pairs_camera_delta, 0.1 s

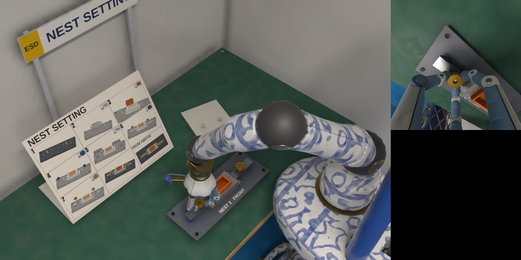R 13 218 1350, 0 66 75, 54 -63 56, 23, tips 0 -20 146, 16 10 146, -17 10 146. Base. Camera 1214, 0 -66 -75

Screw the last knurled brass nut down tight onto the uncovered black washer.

position x=+1 y=+0 z=-1 rotation rx=+0.1 ry=+18.2 rz=+20.6 grip=-15 thumb thumb_x=+0 thumb_y=+6 thumb_z=-3 index index_x=-6 index_y=-4 index_z=-3 middle middle_x=+6 middle_y=-5 middle_z=-4 | base forward=+0 left=+0 turn_left=+0.0
